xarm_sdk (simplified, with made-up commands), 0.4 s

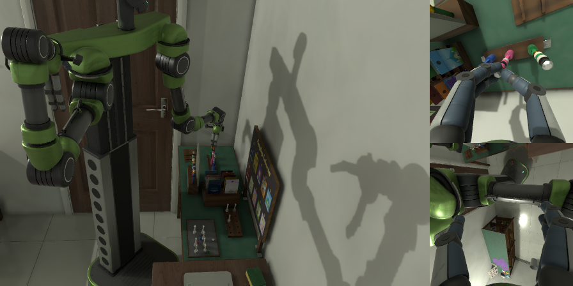R 189 -403 1703, -23 36 -90, 56 -71 -42, 126, tips 0 -75 146, 12 74 147, -12 74 147. L 89 663 890, 7 -23 -97, -31 92 -24, 0, tips 0 7 145, 12 -7 146, -12 -11 147. Base. Camera 1021 -940 2165, -42 71 -56, 83 55 9
right.set_servo_cartesian([188.7, -403.3, 1703.1, -154.8, -2.6, 37.4])
right.set_gripper_position(850)
right.move_thumb(0.0, -74.8, 145.6)
right.move_index(11.5, 73.6, 146.7)
right.move_middle(-11.5, 73.6, 146.7)
left.set_servo_cartesian([89.2, 662.9, 889.6, -165.9, -0.3, -161.7])
left.set_gripper_position(0)
left.move_thumb(0.0, 7.0, 145.0)
left.move_index(11.5, -7.3, 146.1)
left.move_middle(-11.5, -11.1, 146.7)
base.move(0.0, 0.0, 0.0)

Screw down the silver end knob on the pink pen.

right.set_servo_cartesian([188.6, -403.5, 1703.0, -154.8, -2.6, 37.4])
left.set_servo_cartesian([88.4, 663.4, 889.7, -166.1, -0.2, -166.4])
left.move_thumb(0.0, 2.0, 143.0)
left.move_index(11.5, -4.3, 145.1)
left.move_middle(-11.5, -6.1, 144.7)
